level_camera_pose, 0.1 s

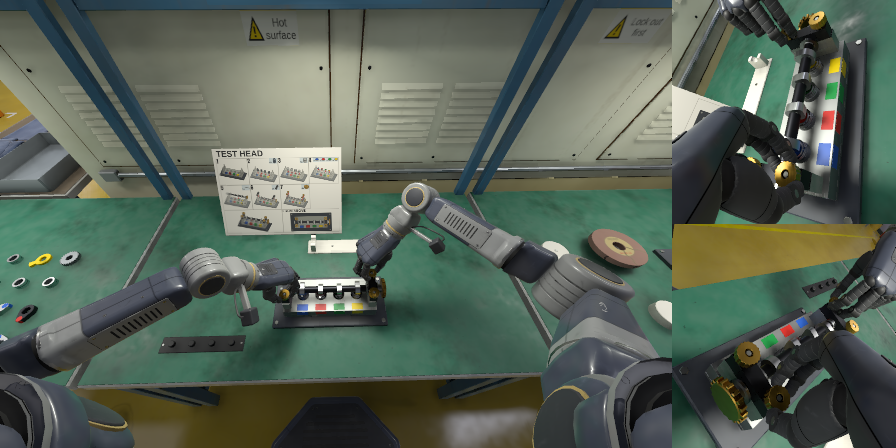R 98 590 342, 1 100 0, -89 1 -46, 18, tips 14 31 124, 24 64 125, 6 63 124, -10 40 60, -21 40 54. L -132 592 276, -1 100 -1, -80 -1 -60, 16, tips 18 -32 123, 24 -63 124, 5 -64 124, -9 -40 61, -21 -40 55. Base. Camera 710, 0 75 66, 100 0 0
R524648335501600500411501454018t500500500i500500500m500500500r500500500l500500500 L467648319499600499420499440016t500500500i500500500m500500500r500500500l500500500 B500500500

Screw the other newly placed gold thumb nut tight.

R524647335500600500400500490003t503519493i498491498m500491497r500500499l500500499 L467648319499600500404499473002t498479492i498510497m501512495r499499497l500500499
